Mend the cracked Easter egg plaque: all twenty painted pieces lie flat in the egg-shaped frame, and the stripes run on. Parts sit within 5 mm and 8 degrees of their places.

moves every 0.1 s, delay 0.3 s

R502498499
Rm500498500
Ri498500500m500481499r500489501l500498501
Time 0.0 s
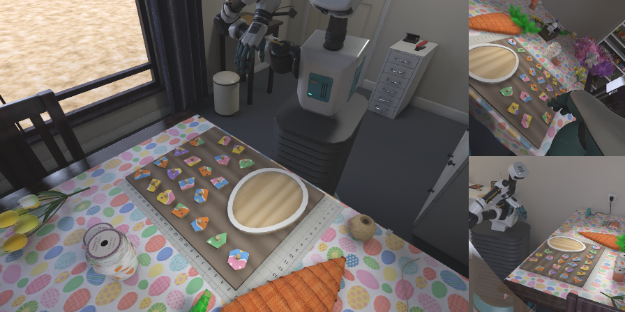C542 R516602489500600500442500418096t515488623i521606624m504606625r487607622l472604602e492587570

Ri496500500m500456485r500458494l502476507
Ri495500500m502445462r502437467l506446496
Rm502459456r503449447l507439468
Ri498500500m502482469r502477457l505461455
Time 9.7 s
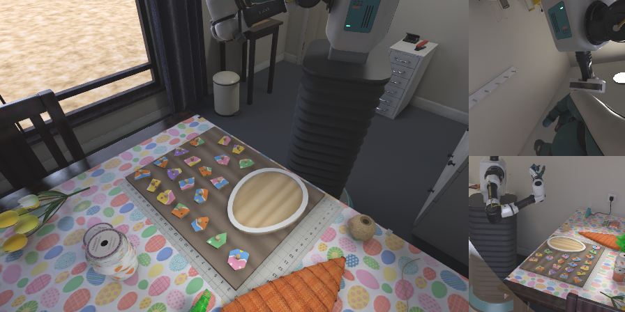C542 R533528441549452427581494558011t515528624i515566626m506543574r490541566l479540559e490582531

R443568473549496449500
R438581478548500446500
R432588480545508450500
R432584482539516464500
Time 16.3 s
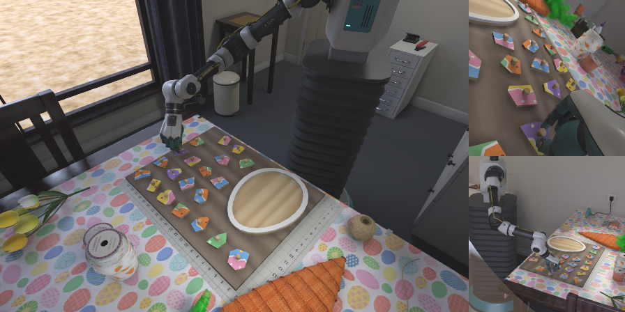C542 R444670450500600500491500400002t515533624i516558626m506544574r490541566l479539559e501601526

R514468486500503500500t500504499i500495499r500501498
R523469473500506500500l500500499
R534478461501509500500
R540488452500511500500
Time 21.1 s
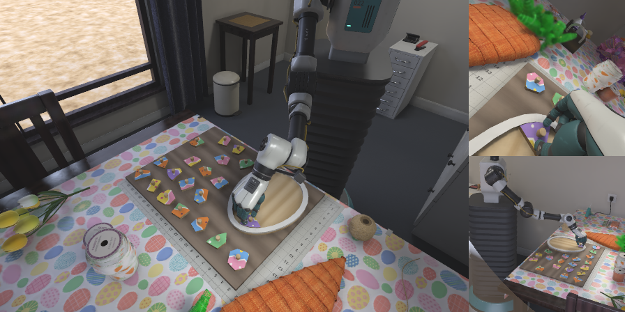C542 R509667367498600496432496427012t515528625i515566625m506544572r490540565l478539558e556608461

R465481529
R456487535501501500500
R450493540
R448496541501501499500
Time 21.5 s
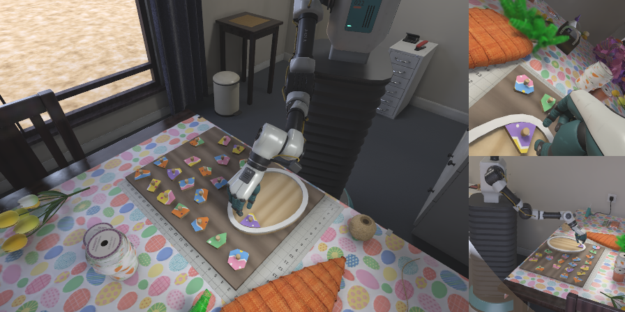C542 R504660372497600496432495427011t515528625i515565625m507543574r490540566l478539559e556610463

R448498541
R447498542501501499500
R448498541
R448498541501501500500
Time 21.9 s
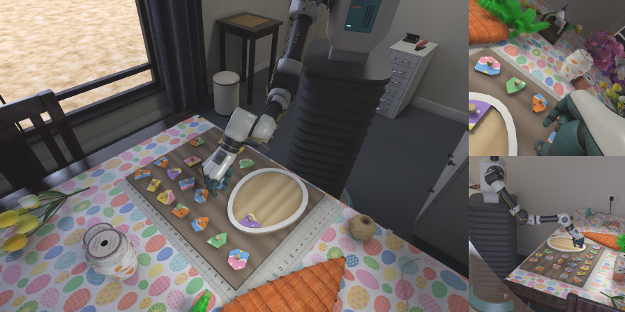C542 R484657387498600497431497428011t515528625i515565625m507544574r490540566l478539559e544615474

R449498540501501500500
R450499540
R455501536501501500500
R463507531501501499500
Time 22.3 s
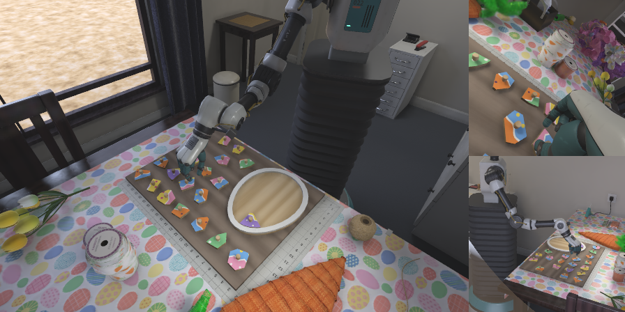C542 R463658404499600498430498429011t515528625i515565625m507544574r490540566l478539559e529616486

R474511522
R484514514
R493511507
hold
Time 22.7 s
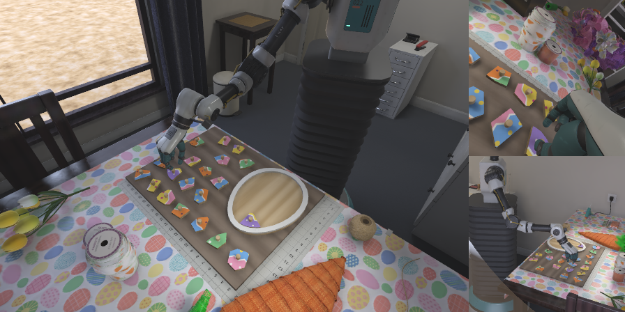C542 R445660418500600500429500430011t515528625i515565625m507544574r490540566l478539559e517612495

hold
hold
hold
R502503501
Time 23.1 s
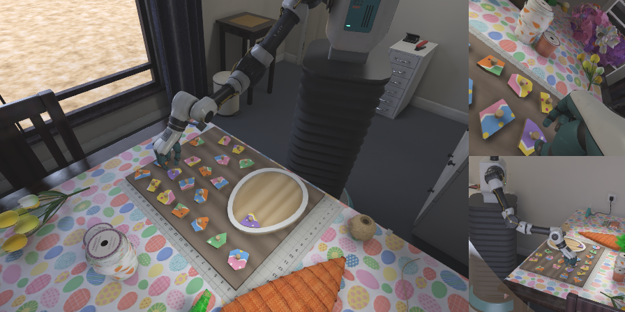C542 R442664421500600500429500430011t515528625i515565625m507544574r490540566l478539559e515610496

R502508501t500501500
R503510501t501504499i501497499m500500499r500500499l501500499
R502508501t500505500i500496500m499500500r499500500l501500500
R501506501t500505500r500500501
R501503501m500500501r500500501
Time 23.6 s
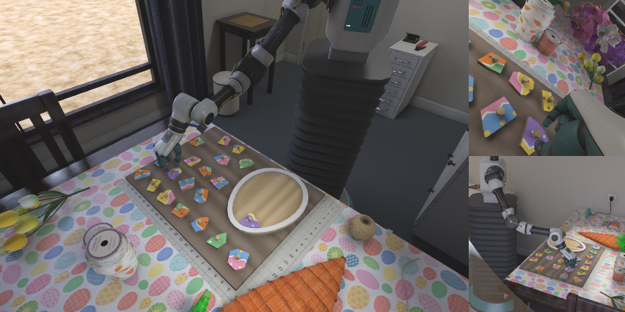C542 R442667421500600500429500430011t515529625i515565625m507544574r490540566l478539559e515611496

R501500500t500504500i501496500
Rt500504500i501496500
Rt500505500i501496500
Rt500503499i500498499m500500499r500500499
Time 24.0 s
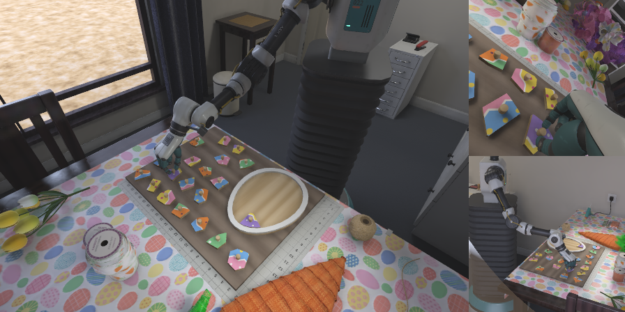C542 R442669421500600500429500430004t515534624i515562625m506543574r490540566l479539559e516611495

Ri500497499m500500497r500500497l500500499
R501494501l500500498
R502485501t500505499i500495499m500500497r500500497l500500498
R506475497m500500497r500501498l500500498
R515468491
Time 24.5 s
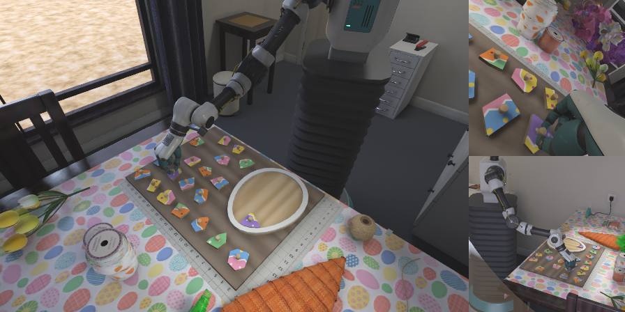C542 R442669421500600500429500430001t515536624i516560625m506544573r490540565l479539559e516611495

R527469481500501500500
R540476472501502500500
R549486466501503500500
R552493463500503500500
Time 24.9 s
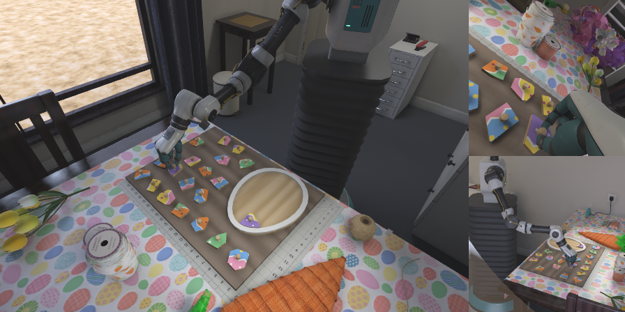C542 R446660418500600499429500430001t515536625i516559626m506544570r490541562l478540556e516611497

R552497463500503500500
R552498462500502500500
R552498463500502500500
R552499463500502500500
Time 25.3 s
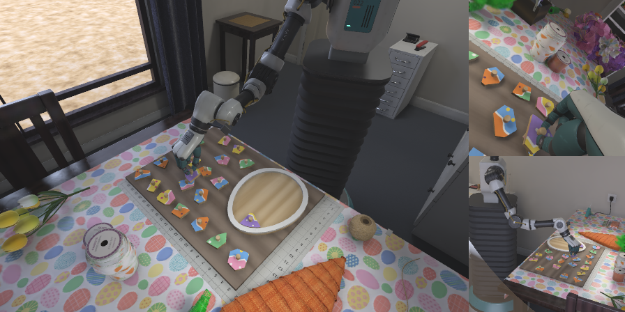C542 R464656404500600500426500433001t515536625i516559626m506544570r490541562l478539556e526615488

R551499464500503500500
R549500465500503500500
R544505470
R535512476500501500500
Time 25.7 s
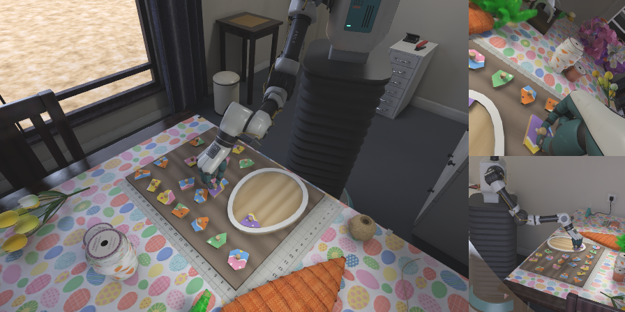C542 R485656389500600500424500435001t515536625i516559626m506544570r490541562l478539556e542615475

R524517484499501500500
R513517492
R505513498
hold
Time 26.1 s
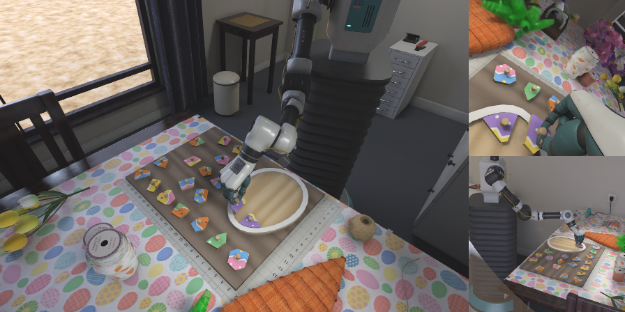C542 R500659377500600501422501437001t515536625i516559626m506544570r490541562l478539556e553611466

R501500501
hold
hold
R502499501499501500500
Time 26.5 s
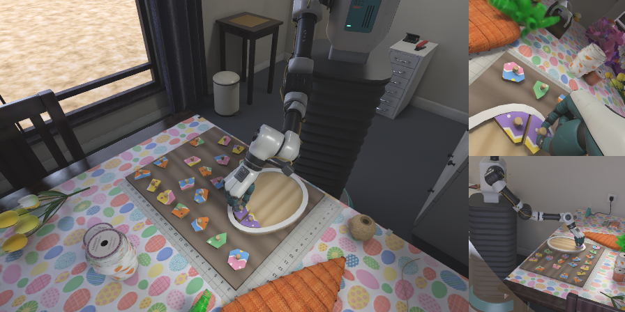C542 R502664376500600500422500437001t515536625i516559626m506544570r490541562l478539556e554611464

R502500501498501500500
R502502501
R501503501
R500503500
R500502499
R500500498
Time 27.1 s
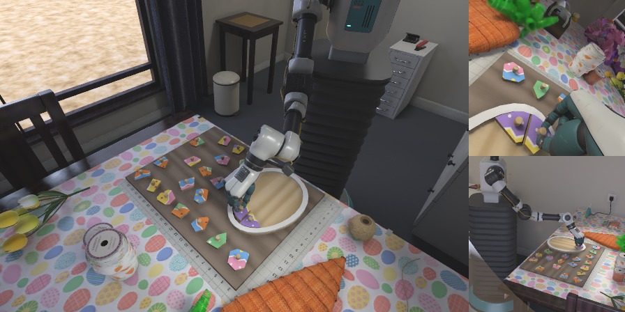C542 R503665376500600498421499438001t515536625i516559626m506544570r490541562l478539556e555611465

R500500498t501503499i500497499r500500499
R500500499t500501500i500499500r500500499
R501501500t500499500i500501500r500500501
Rt500497500i500503500r500500501
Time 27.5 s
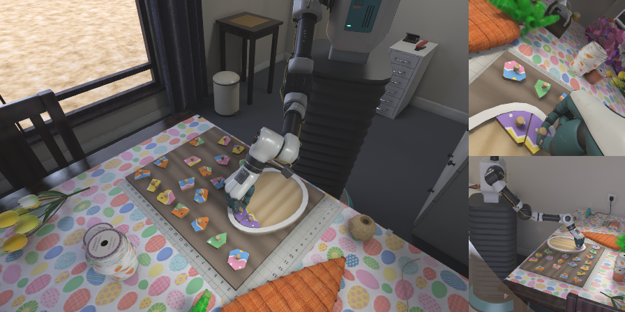C542 R502666375500600498421499438001t515536625i516559626m506544570r490541562l478539556e554611464

Rt500495500i499505500
Rt500492500i499507500m500500502r500500502l500500502
Rt500495500i499504500
Ri500501500m500500502r500500502
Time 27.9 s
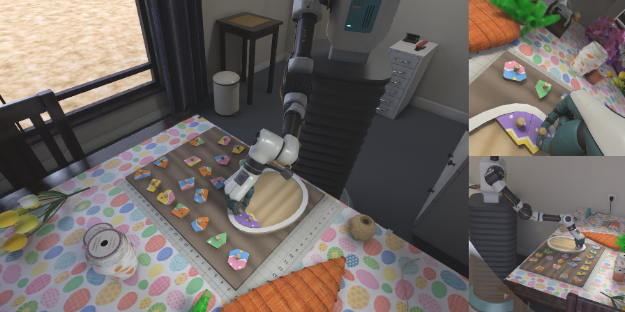C542 R502667375500600498421499438003t515534625i516561626m506544570r490541562l478539556e554610464

Rm500500502r500500502l500500501
R501493501m500500502l501500501
R501484502r500499501
R496477510500501500500m500500502
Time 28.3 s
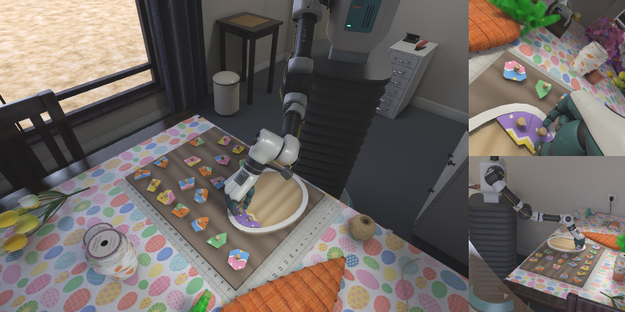C542 R502667375500600498421499438012t515528625i515566626m507544572r490541565l478539558e554610464

R489476525500502500500l500500501
R480481542501503500500
R475488554501504500500
R472494559501504500500
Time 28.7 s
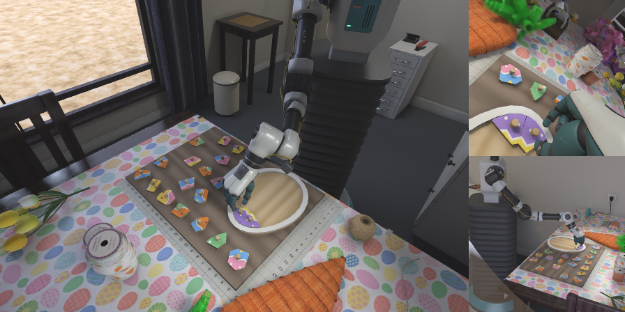C542 R501661377500600498421499439012t515528625i515566626m507544574r490540566l479539559e554611465

R471497561500505500500
R471498561500505500500
R471499560501504500500
R471498561501504500500
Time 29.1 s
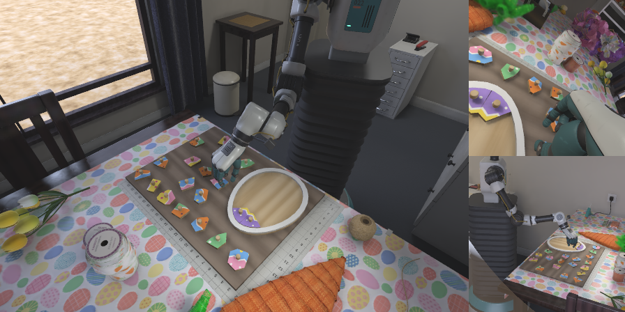C542 R491657398500600499418499443012t515528625i515566626m507544575r490540566l479539560e550620480

R471498561501505500500
R472498560501505500500
R471499561501504500500
R471499560501504500500
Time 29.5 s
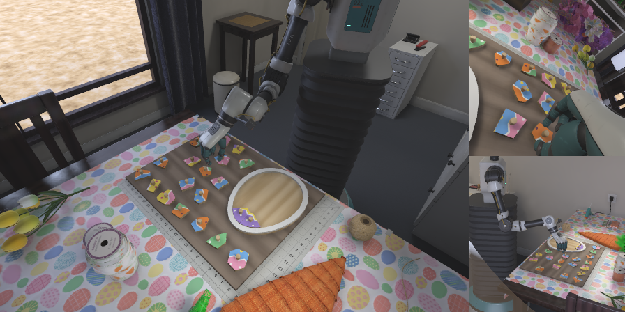C542 R479657423500600499414500448012t515528625i515566626m507544575r490540566l479539560e540625503

R471499559500505500500
R475502552500504500500
R480507544501503500500
R486511531501502500500
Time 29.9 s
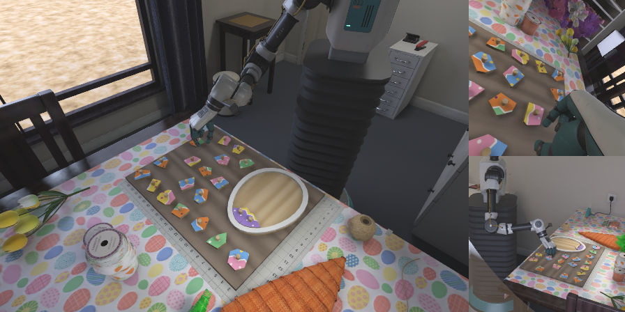C542 R467658448500600500411500454012t515528625i515566626m507544575r490540566l479539560e524619530

R491514519
R495512509500501500500
hold
hold
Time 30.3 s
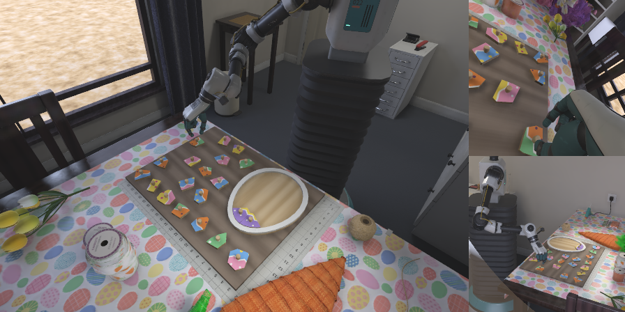C542 R460661464500600500410500457012t515528625i515566626m507544575r490540566l479539560e511602549

hold
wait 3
R501499498
hold
hold
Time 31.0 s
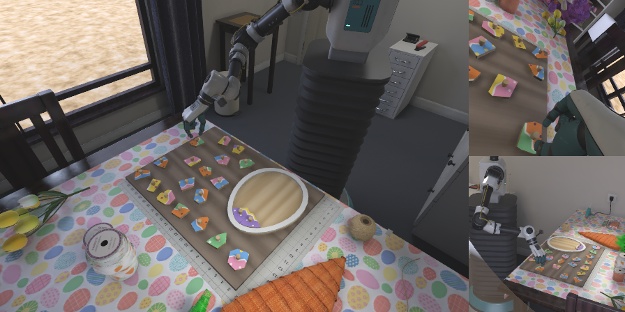C542 R459664465500600500409500458012t515528625i515566626m507544575r490540566l479539560e511602551

hold
R501503500
R502508500t500503499i500497499
R503510500t501506499i501494499m500500498r500501499l500500499
R502509499t500506500m499500500r499500500l500499500
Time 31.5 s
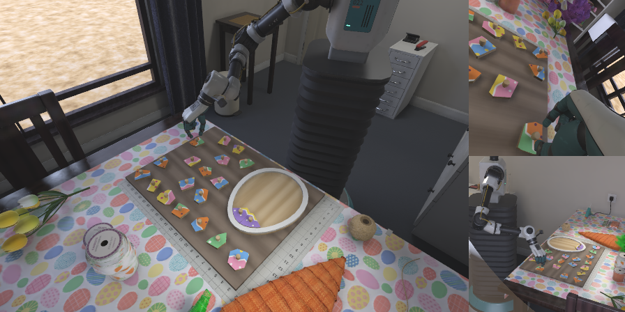C542 R459664465500600500409500458012t515528625i515566626m507544575r490540566l479539560e511602550

R501507500t500504500i500496500
R501504500t500504500i500497500m500500501r500500501
R500501500t500504500i500497501
Rt500501500i500501500
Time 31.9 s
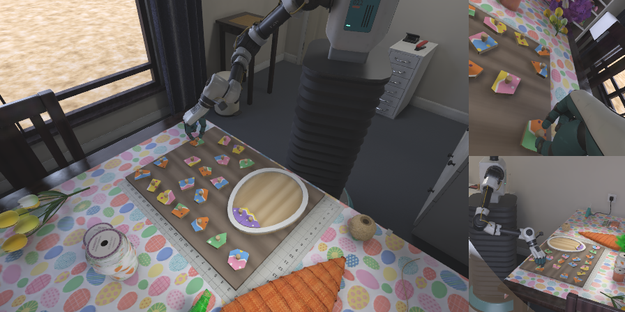C542 R459668465500600500409500458005t515533624i516561625m506544573r490540565l479539559e514606549

Rt500503499i500497499m500500499r500500499l501501499
R501499499m500500497r500500497l501501498
Rt500505499i501495499
R501494499m500500497r500500497l500500498
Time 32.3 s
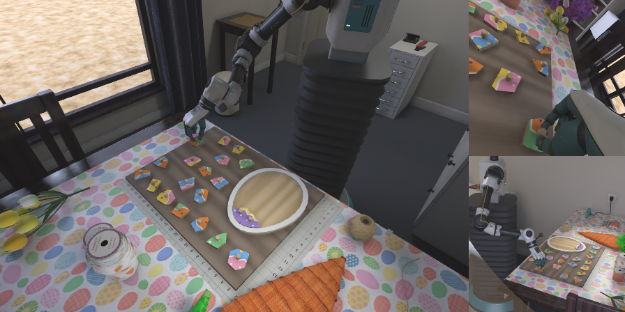C542 R459669465500600500409500458002t515534625i516559626m506543574r490540566l478538560e515607549

R501486499m500500498r500501498l500500498
R505477496500499500500m500500498
R513470490500496500500
R524471481500492500500
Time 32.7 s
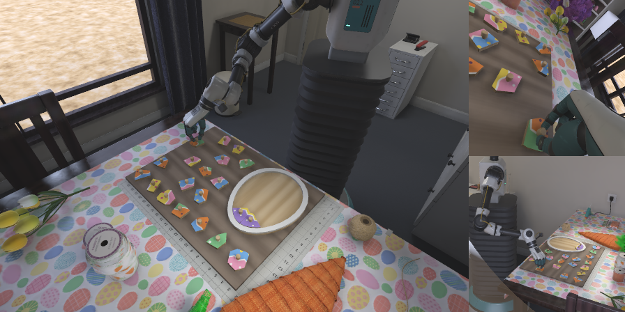C542 R459669465500600500409500458001t515535625i516559626m506544571r490540563l479539558e515606549

R536477472501488500500
R545486464500485500500
R547493461500483500500
R548497461500483500500
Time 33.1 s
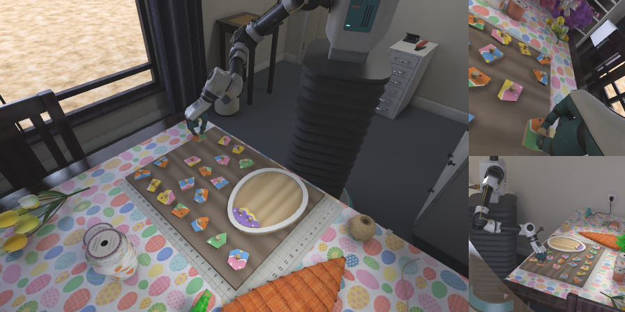C542 R464659462500600500412500453001t515535625i516559626m507544570r490541562l479539556e511602550

R549498461500483500500
R547499462500484500500
R545499463500484500500
R540499468500486500500
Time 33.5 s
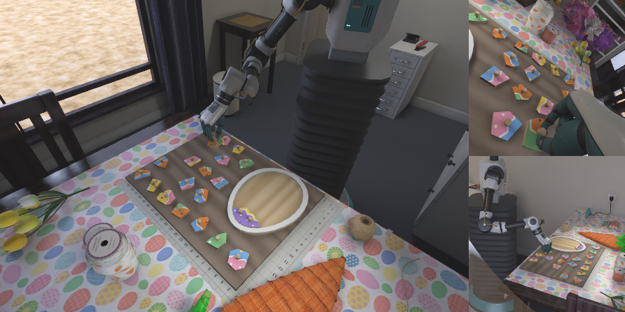C542 R482655447500600500424500435001t515535625i516559626m507544570r490541562l479539556e526618539

R535499473500488500500
R528499479500490500500
R520499484500493500500
R512499491500496500500
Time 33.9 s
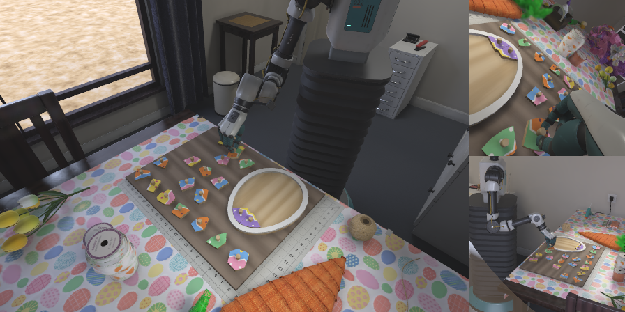C542 R499655432500600500439500421001t515535625i516559626m507544570r490541562l479539556e546628522

R506499496
hold
hold
Rt501504499r500500499
